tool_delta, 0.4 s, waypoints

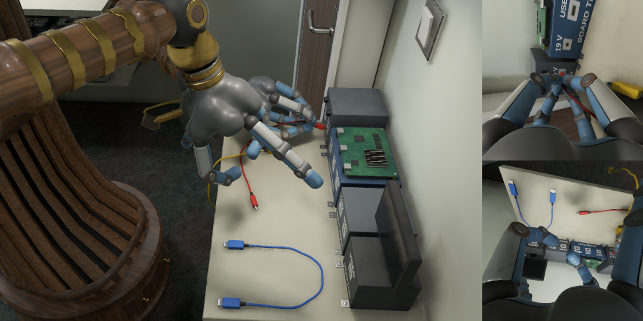R 9 507 515, 33 94 -5, 60 -17 79, 29, tips 0 -24 163, 146 0 158, 0 24 163, -146 0 158. L 159 618 778, 92 39 -6, -27 53 -80, 1, tips 0 11 179, 12 0 178, 0 -9 178, -9 0 178. Camera 679, 0 69 72, 100 0 0

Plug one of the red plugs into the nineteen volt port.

R500499500500500500501t500500501i501500499m500500500r500500500 L490508510500500500499t500491495i487500492m500514492r514500492
